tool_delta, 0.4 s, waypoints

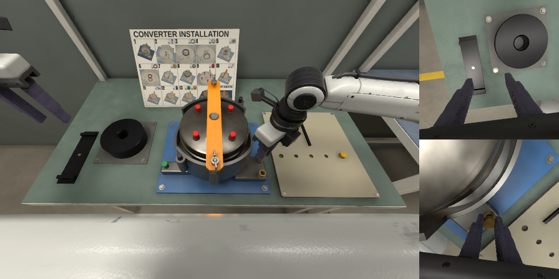R 172 448 231, 0 100 0, 82 0 58, 20. L -437 329 284, 0 100 0, 100 0 -1, 60. Base. Head 0 57. Camera 521, 0 84 54, 100 0 0

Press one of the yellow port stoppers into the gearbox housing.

R501501521500500500489 L500500500 B500500500 E501500
